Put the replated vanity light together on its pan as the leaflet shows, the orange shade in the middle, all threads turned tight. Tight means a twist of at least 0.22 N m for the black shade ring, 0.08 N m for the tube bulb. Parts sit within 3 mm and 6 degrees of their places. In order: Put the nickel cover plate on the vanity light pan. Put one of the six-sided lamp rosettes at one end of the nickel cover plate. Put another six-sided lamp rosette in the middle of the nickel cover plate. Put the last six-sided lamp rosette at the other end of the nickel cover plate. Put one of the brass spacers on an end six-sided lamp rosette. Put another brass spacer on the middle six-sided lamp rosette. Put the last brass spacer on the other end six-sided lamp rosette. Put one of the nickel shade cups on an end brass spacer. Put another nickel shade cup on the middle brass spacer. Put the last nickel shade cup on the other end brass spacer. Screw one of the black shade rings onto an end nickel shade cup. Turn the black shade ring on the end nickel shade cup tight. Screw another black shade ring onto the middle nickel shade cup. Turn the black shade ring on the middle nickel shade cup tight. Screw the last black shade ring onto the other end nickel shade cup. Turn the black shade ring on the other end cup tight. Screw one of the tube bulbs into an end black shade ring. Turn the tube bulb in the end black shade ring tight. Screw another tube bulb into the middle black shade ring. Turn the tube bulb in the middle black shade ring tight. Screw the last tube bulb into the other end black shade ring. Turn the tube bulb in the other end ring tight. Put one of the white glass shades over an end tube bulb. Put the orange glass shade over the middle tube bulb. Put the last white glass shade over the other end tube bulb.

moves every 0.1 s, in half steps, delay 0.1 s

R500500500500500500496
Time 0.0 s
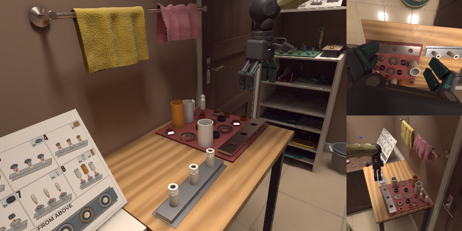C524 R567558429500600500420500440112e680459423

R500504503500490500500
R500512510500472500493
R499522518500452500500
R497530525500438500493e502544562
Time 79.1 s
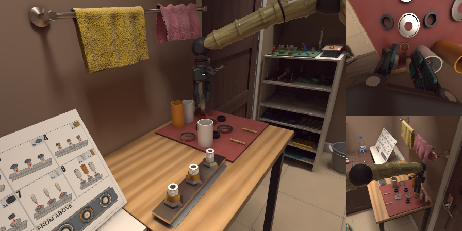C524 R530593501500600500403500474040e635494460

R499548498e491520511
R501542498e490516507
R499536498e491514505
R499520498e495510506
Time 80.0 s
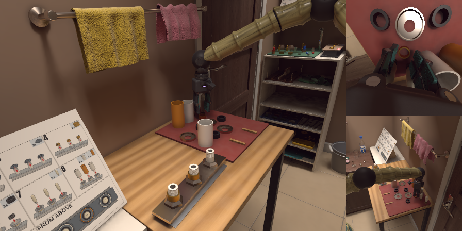C524 R529605501500600500403500474040e633500462

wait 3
R499502498
R501506498
R501508498
R500508500
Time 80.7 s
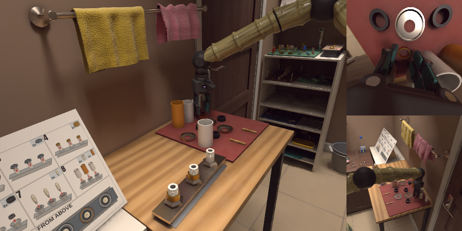C524 R529606501500600500403499474040e633500462

R500508500
R499508498
R499508498
R501510498
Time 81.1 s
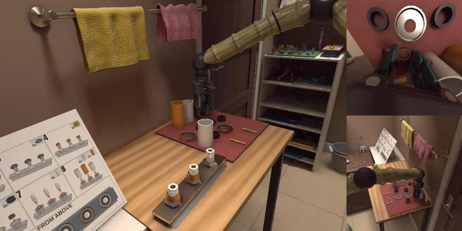C524 R529608501500600500403499474040e632501463

R500510500
R500508500
R499508498
R499510498
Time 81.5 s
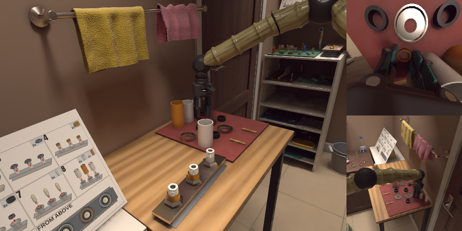C524 R529610501500600500403499474040e632501463

R499510498
R500508500
R502506499
hold
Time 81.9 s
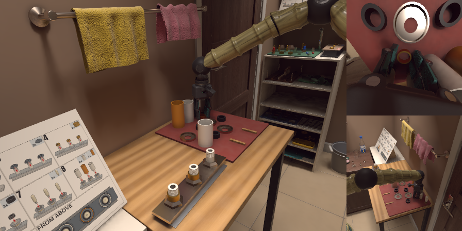C524 R529612501500600500403499474040e631502463

R499500498
hold
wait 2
R500498500501500498480
hold
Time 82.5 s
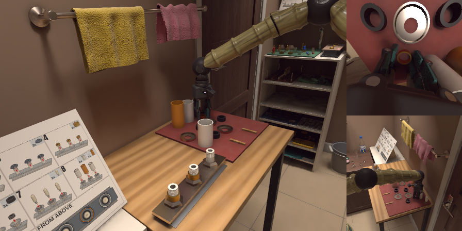C524 R529613501500600500403500474040e631502463

R499500498500500500500
hold
hold
hold
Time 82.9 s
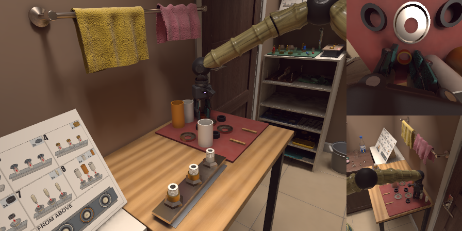C524 R529613501500600500403500474040e631502463

hold
hold
hold
hold
R499474498
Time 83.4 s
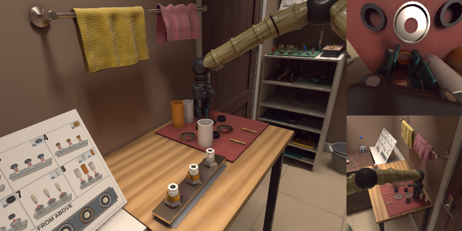C524 R529613501500600500403500474031e631502463

R500446494e517480495
R499420484
R498408471
R496410453
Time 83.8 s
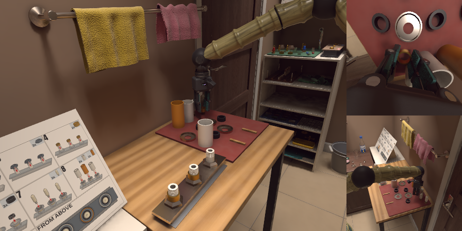C524 R529600499500600500403500474031e634498461

R495418435e518450470
R495432422e516454468
R494446412e511454466
R494460402e506456463
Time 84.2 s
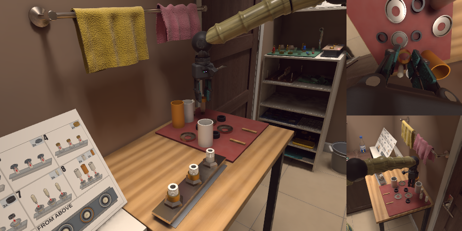C524 R529584484500600500403500474031e637486454

R492470398e503458461
R494480395e499464461
R494486395e497466461
R494492395e495470462
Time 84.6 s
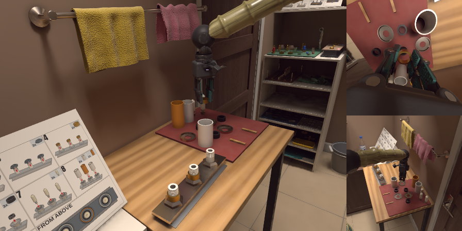C524 R527578461500600501403500474031e638477445

R493494393e490472459
R494496395e489474457
R492496396e487474458
R494498395e485476458
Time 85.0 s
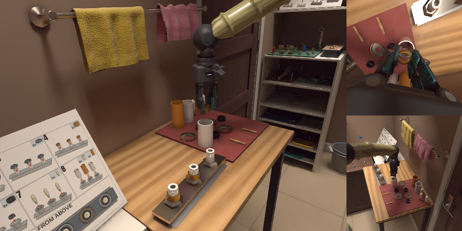C524 R526577438500600500403500474031e636470436

R493502400e484478459
R495510406e480484460
R495520414e478490463
R494532425e474496468
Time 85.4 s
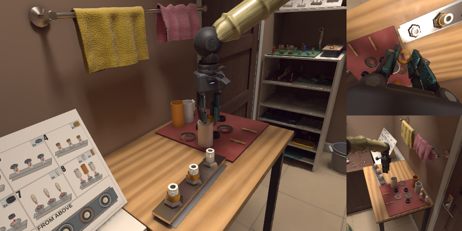C524 R525578416501600500403501474030e632465426

R496540439e472500475
R498548457e473506485
R500552471e472510492
R499548484e476512497
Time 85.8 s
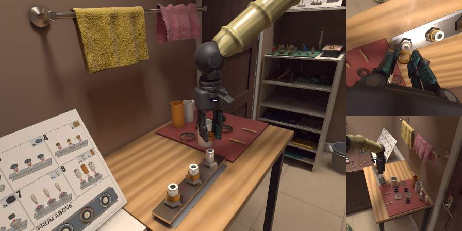C524 R524588404501600500403501474030e625465419

R500536494
R501520498
R500506500
hold
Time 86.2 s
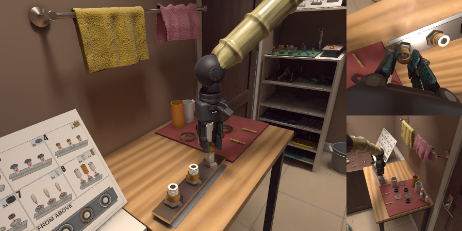C524 R524595403501600500403501474030e621467419

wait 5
R500502500
R498506501
R498508501
R499508498
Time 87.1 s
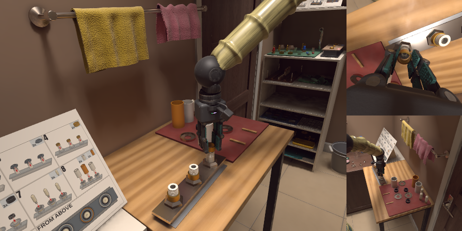C524 R524596403501600500403501474030e620468419

R499510498501500502500
R500510500
R500510500
R500508500
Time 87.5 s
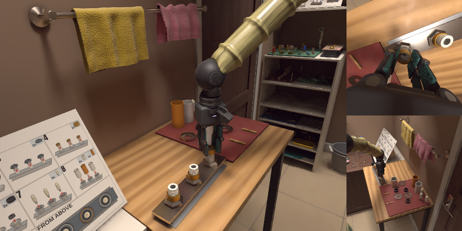C524 R524598403500600500403500474030e619468419

R500508500
R500510500
R500510500
R500510500
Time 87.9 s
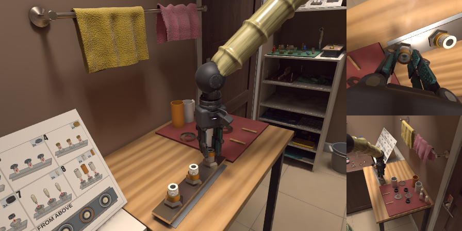C524 R524600403500600500403500474030e618469419

R500510500
R500510500
R500510500
R500510500
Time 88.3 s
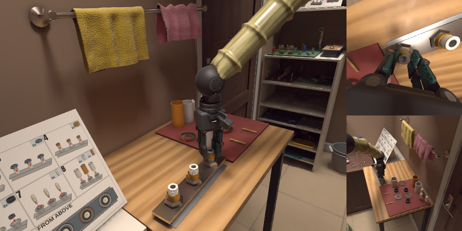C524 R524602403500600500403500474030e617470419

R500510500
R500510500e494508508
R500510500e494508508
R500510500
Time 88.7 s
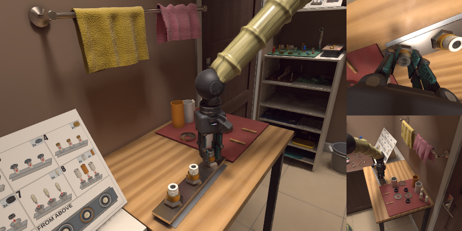C524 R524605403500600500403500474030e616471419

R500506500
hold
R500502500
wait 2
R500502500500500500514
hold
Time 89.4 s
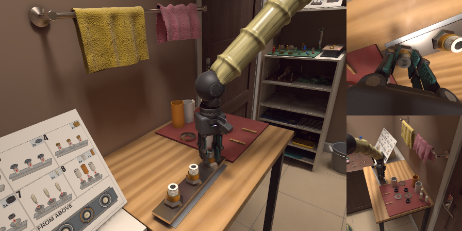C524 R524606403500600500403500474030e615471420

hold
hold
hold
hold
R498476501
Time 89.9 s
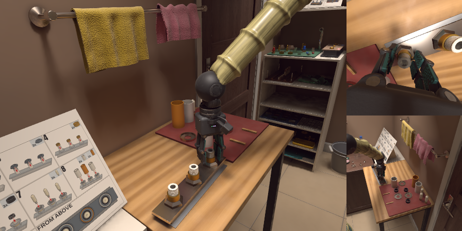C524 R524606403500600500403500474045e615471420

R497448505500496500505
R494428523500488500500
R488424543500478500512e539500540
R480436566500466500500
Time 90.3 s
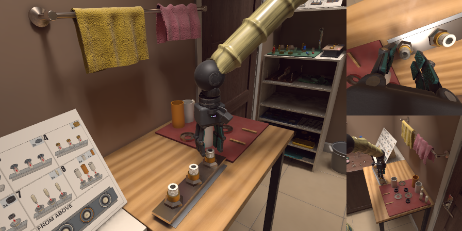C524 R523596405500600500404500470050e620469421

R475452585499456498508
R472470594499450498500
R470486597500448500508e506552569
R470500597500450500500e501556566
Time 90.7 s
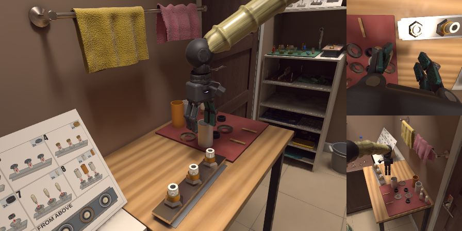C524 R518585422500600500418500442065e625475434

R472510594500452500506e494556558
R475522585502454499500e490554549
R478536573502460501504
R482550560501468502500
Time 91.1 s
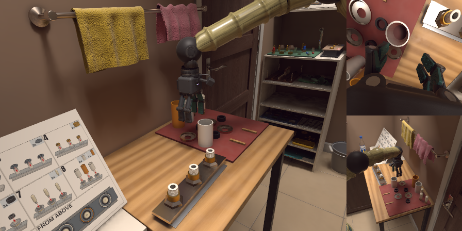C524 R512586443501600499445500416079e625487448

R486560544500476500500
R491562526502486499500
R495560512502492501500e486532515
R497552505
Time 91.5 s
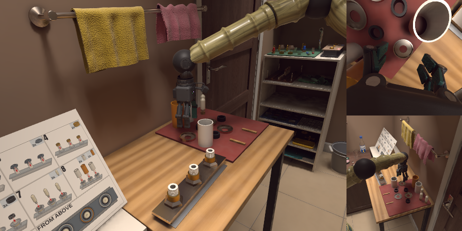C524 R509598453501600499462500407083e621497453

R501542504
R500522500
hold
hold
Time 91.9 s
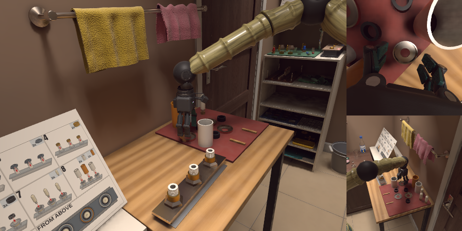C524 R508607454500600500464500407083e619501455

hold
hold
hold
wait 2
R499516498
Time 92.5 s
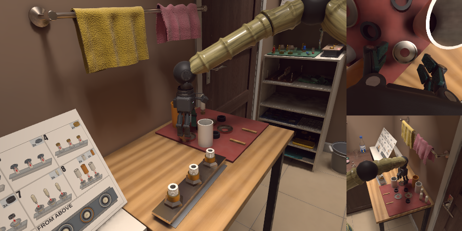C524 R508607454500600500464500407083e619501455

R501530496
R501532496
R499524498
R499514498
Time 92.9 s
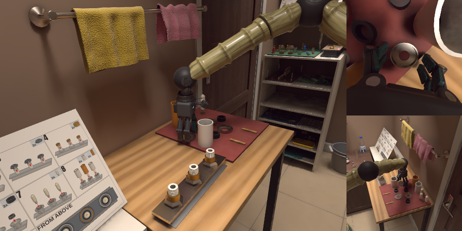C524 R508613454500600500464500407083e617503455

hold
hold
R502498499500500500472
hold
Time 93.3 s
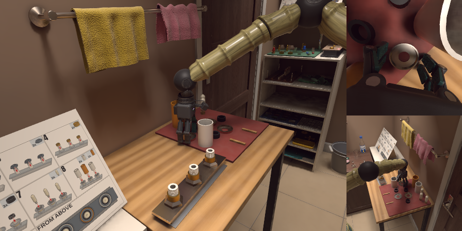C524 R508614454500600500464500407083e616504455

hold
hold
hold
hold
R498474499e509494502
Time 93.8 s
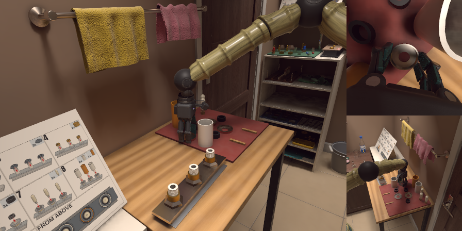C524 R509614454500600500464500407065e617503455

R499444498e516482497
R499416490e519466488
R496402478e518460482
R492404461e511456474
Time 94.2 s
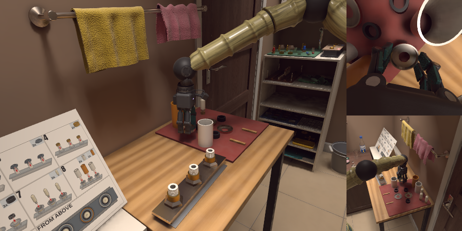C524 R508601452500600500464500407065e620499454

R489412443e503456468
R486428425e495460462
R484444411e487466458
R483462403e480470456
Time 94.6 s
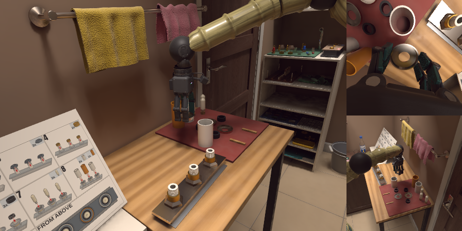C524 R506583438500600500464500407065e621490447

R482474399e477476457
R481484395e472480454
R482496393e469484453
R482502393e467486452
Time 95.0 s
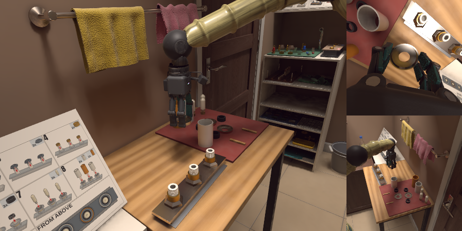C524 R502578416500600500464500407065e616484437

R481504395e467488452
R481504395e464490450
R482506393e464494448
R483510394
